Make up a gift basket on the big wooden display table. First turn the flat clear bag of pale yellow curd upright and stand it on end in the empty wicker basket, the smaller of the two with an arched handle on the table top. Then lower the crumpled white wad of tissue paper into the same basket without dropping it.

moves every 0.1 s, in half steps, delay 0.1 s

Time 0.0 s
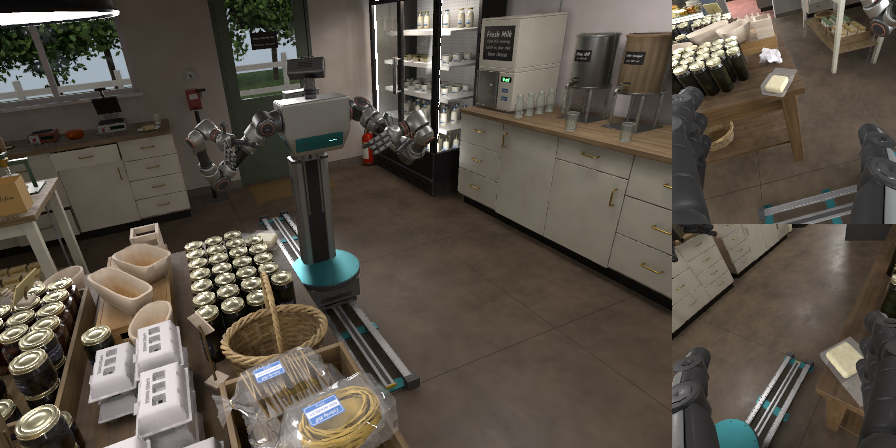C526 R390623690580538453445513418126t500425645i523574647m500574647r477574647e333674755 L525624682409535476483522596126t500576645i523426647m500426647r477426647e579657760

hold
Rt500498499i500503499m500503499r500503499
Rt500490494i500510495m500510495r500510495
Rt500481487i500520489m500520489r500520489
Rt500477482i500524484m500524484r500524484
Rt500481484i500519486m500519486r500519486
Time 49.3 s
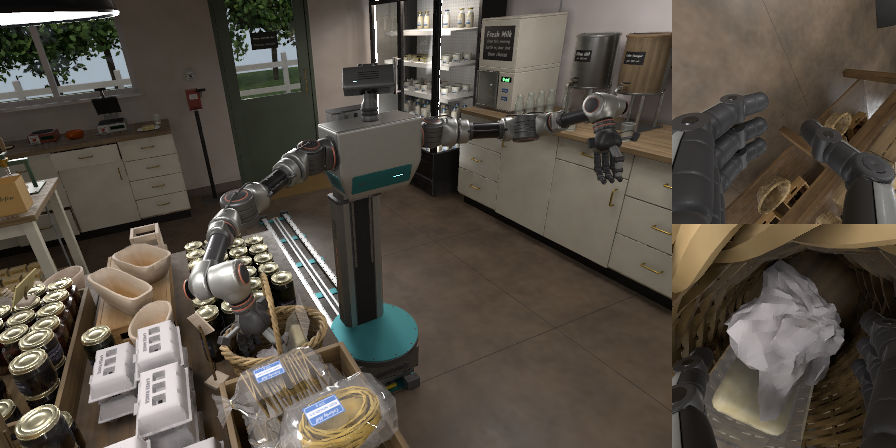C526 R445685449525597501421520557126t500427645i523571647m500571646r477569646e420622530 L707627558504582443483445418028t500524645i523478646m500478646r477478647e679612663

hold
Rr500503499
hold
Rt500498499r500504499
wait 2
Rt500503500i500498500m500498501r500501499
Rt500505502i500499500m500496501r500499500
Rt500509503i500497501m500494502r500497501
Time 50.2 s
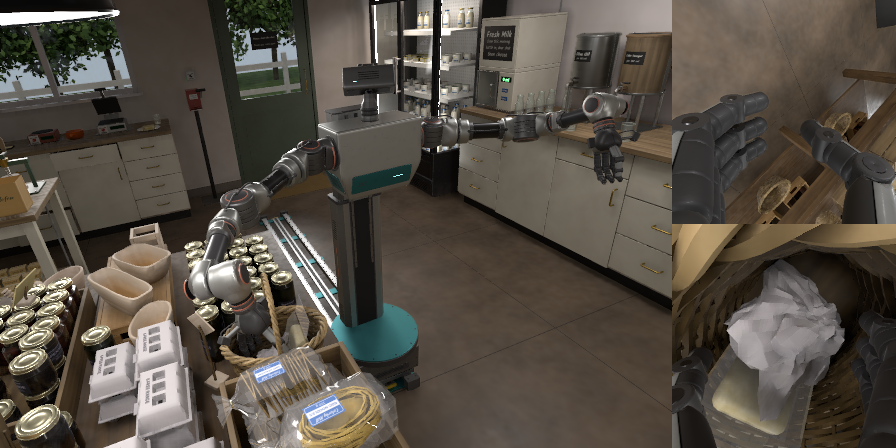C526 R445685449525597501421520558124t500428645i523569647m500570646r477569647e420622530 L707627558504582443483445418028t500524645i523478646m500478646r477478647e679612663

Rt500511503i500496501m500493501r500495501
Rt500509502i500496501m500495501
Rt500497498i500501499m500502499r500501499
Rt500495498m500502499
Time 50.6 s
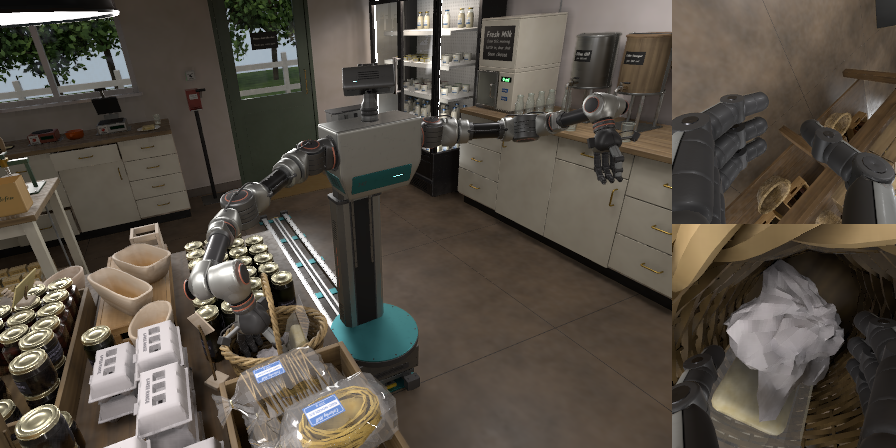C526 R445685449525597501421520558108t500438648i523566648m500563648r477565648e420622531 L707627558504582443483445418028t500524645i523478646m500478646r477478647e679612663

Rt500500499i500499500m500500499r500500499
R500494500t500497498i500500499m500502499r500500499
R498482498t500498499
R495470495t500497499
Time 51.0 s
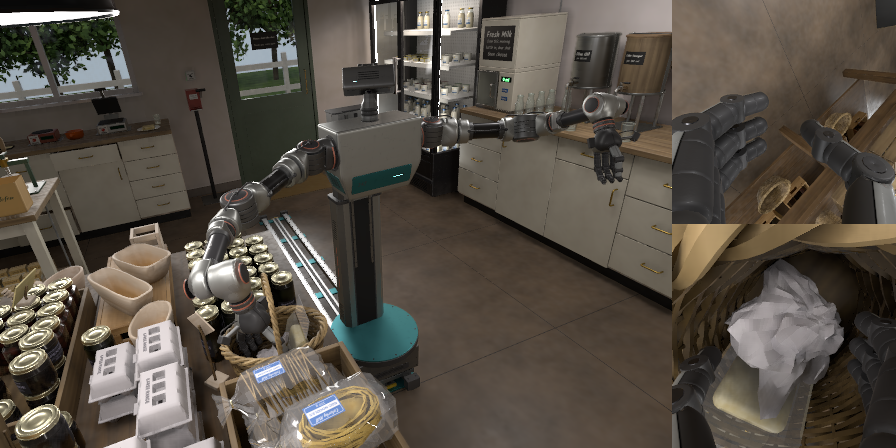C526 R445684449525597501421520558114t500434646i523566647m500565647r477566647e420622531 L707627558504582443483445418028t500524645i523478646m500478646r477478647e679612663

R493458495m500501500r500501500
R491448494
R487442493
R485438493
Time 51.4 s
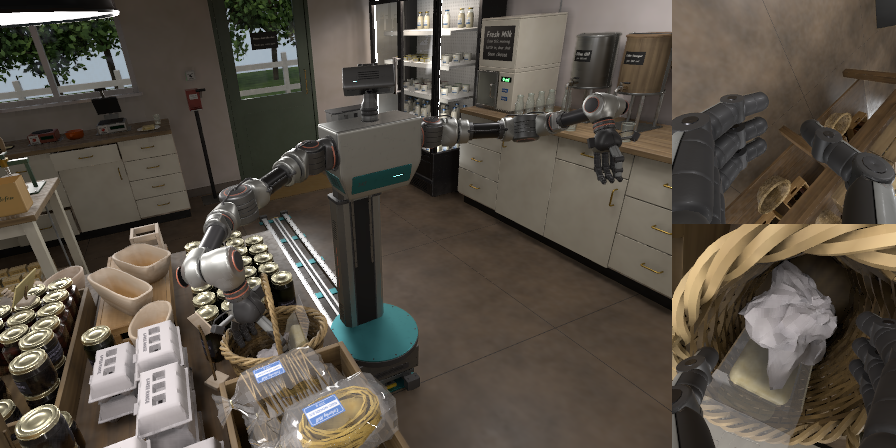C526 R443674448525597501421520558117t500432645i523567646m500567646r477567646e420618530 L707627558504582443483445418028t500524645i523478646m500478646r477478647e679612663

R483436495
R476432499500498500500
R464422507
R464414519497498506500
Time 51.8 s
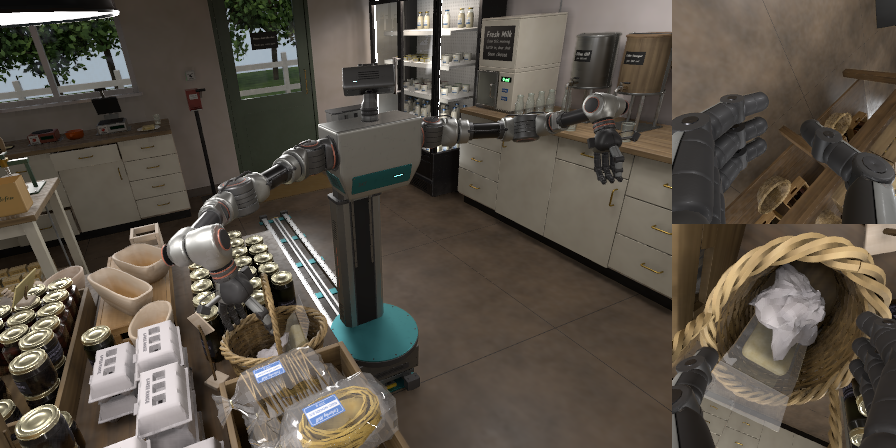C526 R438659447525597501420520557117t500432645i523567646m500567646r477567647e421612529 L707627558504582443483445418028t500524645i523478646m500478646r477478647e679612663

R469412533490498510500
R476410540487498512500
R478410540487498514500
R480414539487496514500e461472535
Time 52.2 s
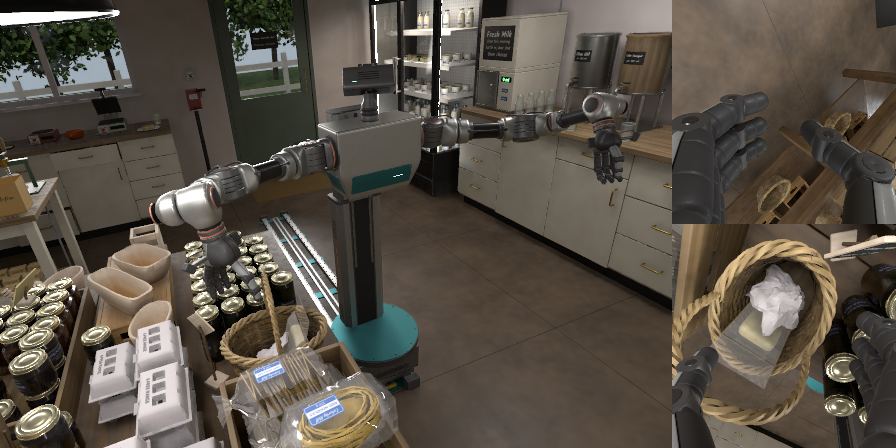C526 R431639454517598493418518554117t500432645i523567646m500567646r477567647e411604536 L707627558504582443483445418028t500524645i523478646m500478646r477478647e679612663

R481422537489496512500e467472534
R484438529492498509500e480482520
R490458518495498507500
R494478509
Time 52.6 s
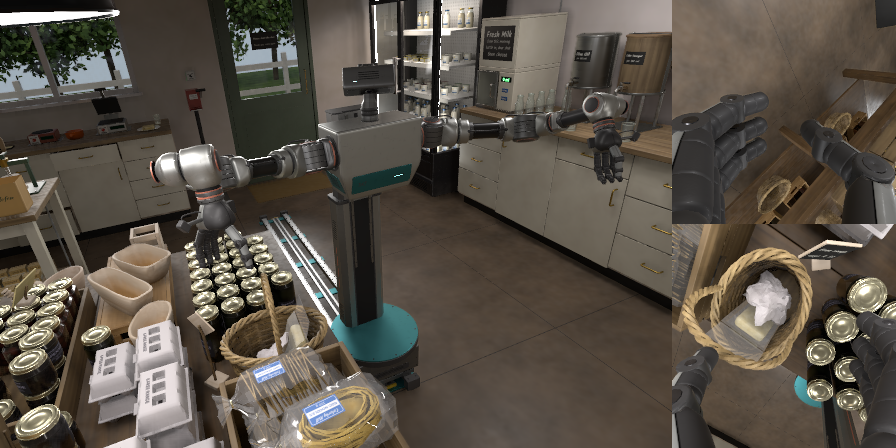C526 R427623461509598485416516551117t500432645i523567646m500567646r477567647e403599543 L707627558504582443483445418028t500524645i523478646m500478646r477478647e679612663

R500492502
R500500500500500500500
hold
R500500500
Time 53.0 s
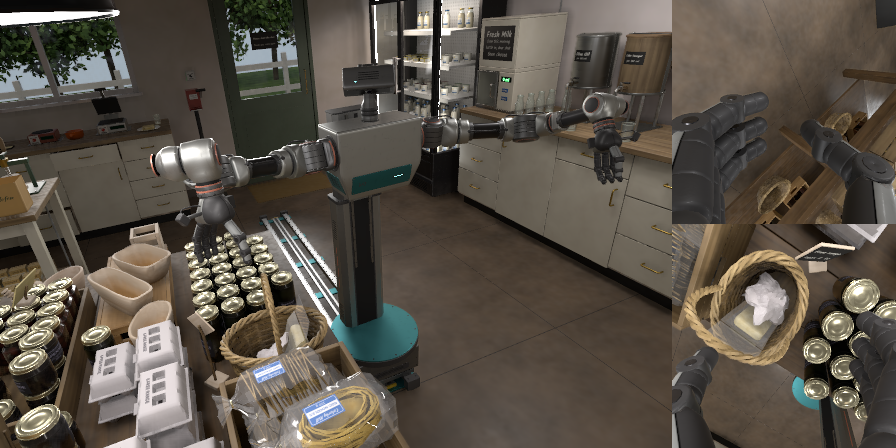C526 R427621462508598485415515551117t500432645i523567646m500567646r477567647e403598544 L707627558504582443483445418028t500524645i523478646m500478646r477478647e679612663

hold
hold
hold
hold
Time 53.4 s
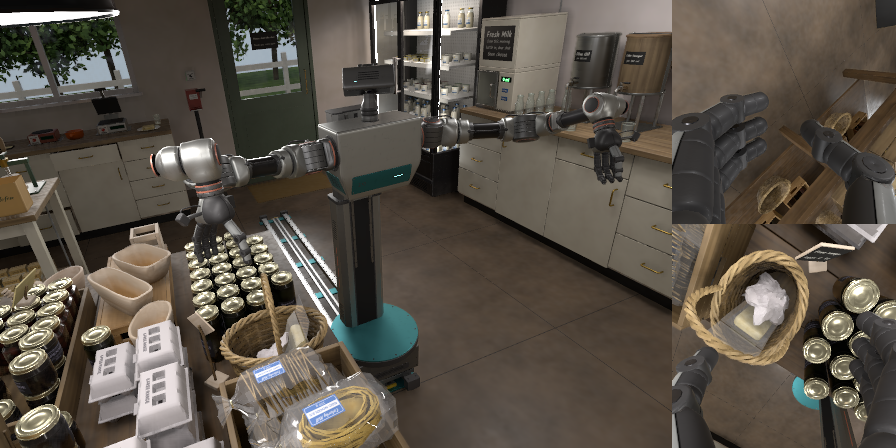C526 R427621462508598485415515551117t500432645i523567646m500567646r477567647e403598544 L707627558504582443483445418028t500524645i523478646m500478646r477478647e679612663

hold
hold
hold
hold
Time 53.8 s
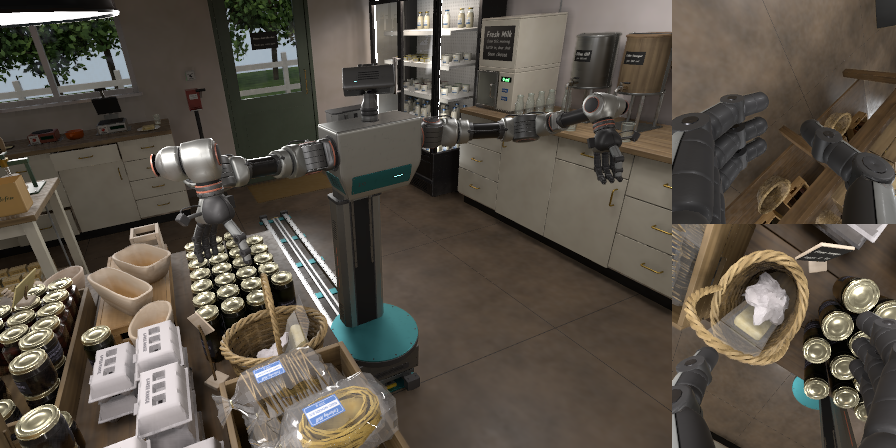C526 R427621462508598485415515551117t500432645i523567646m500567646r477567647e403598544 L707627558504582443483445418028t500524645i523478646m500478646r477478647e679612663

done
